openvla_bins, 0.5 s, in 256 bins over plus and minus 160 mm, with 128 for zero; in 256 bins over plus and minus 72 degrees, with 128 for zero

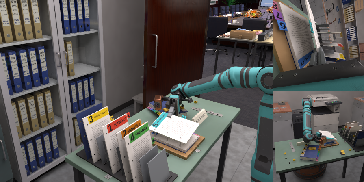R 174 134 1247, -36 57 -74, -15 -82 -55, 4. Base. Camera 695, 0 -93 -38

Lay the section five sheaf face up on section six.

127 134 130 129 128 127 0 128 128 128
